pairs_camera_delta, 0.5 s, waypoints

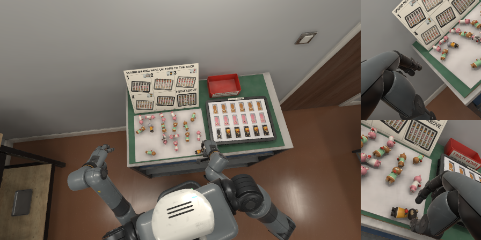R 136 173 1144, -17 38 91, 5 -92 40, 17, tips 17 23 123, 26 69 125, 6 44 75, -13 40 67. L -353 199 978, 1 35 93, -6 93 -35, 96, tips 17 13 122, 29 -106 123, 6 -107 125, -18 -107 121. Base. Camera 2093, -1 -36 -93

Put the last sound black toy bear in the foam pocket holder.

R: position x=-25 y=+7 z=+36 rotation rx=+0.0 ry=-1.6 rz=-4.1 grip=-1 thumb thumb_x=+0 thumb_y=+1 thumb_z=+0 index index_x=+0 index_y=-1 index_z=+0 middle middle_x=+0 middle_y=+0 middle_z=+0 ring ring_x=+0 ring_y=+0 ring_z=+0 | L: position x=+0 y=+0 z=+0 | base forward=+0 left=+0 turn_left=+0.0
